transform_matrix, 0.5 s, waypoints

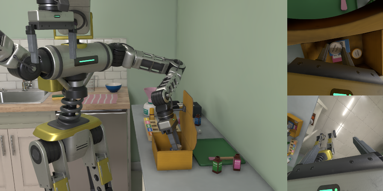R 302 -268 1276, 0 0 -100, 0 -100 0, 110. L 398 212 875, 32 12 -94, 36 -93 0, 39. Base. Camera 994 -730 1366, -61 75 -25, 77 63 0
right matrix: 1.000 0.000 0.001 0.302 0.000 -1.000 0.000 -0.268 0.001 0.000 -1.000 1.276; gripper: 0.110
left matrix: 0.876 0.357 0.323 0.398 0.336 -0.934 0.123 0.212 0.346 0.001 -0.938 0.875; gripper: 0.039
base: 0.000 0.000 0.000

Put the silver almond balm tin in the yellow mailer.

right matrix: 1.000 0.000 0.000 0.302 0.000 -1.000 0.000 -0.268 0.000 0.000 -1.000 1.276
left matrix: 0.875 0.357 0.326 0.398 0.335 -0.934 0.122 0.212 0.348 0.002 -0.937 0.870; gripper: 0.050
